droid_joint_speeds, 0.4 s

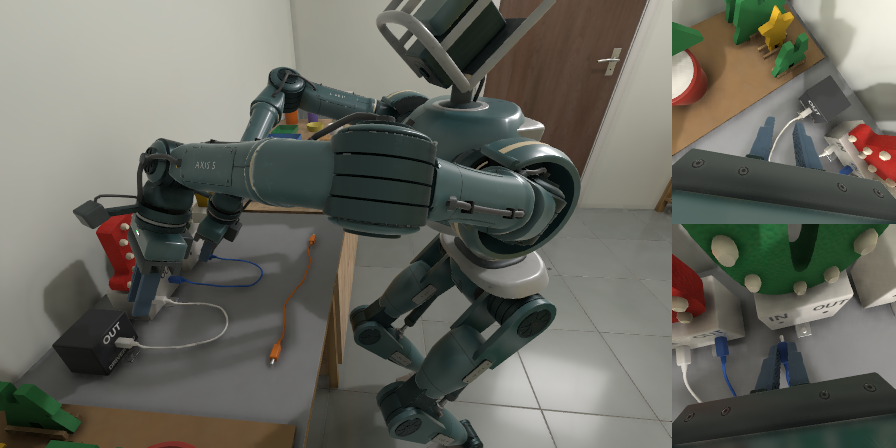R joints 112 11 -123 89 -99 66 -80, 570 -69 43, 48 -17 -86, -34 -94 0, 12. L joints 118 26 -117 83 87 -74 80, 611 183 145, 45 21 -87, 42 -91 0, 27. Torso joints 265. Base. Camera 390 592 481, -16 -84 -52, -98 21 -4

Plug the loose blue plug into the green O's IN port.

[0.00, 0.04, 0.00, -0.05, 0.01, -0.02, -0.09, 1.00, 0.00, 0.00, 0.00, 0.00, 0.00, 0.00, 0.00, 0.76, 0.000, 0.000, 0.000, 0.000]
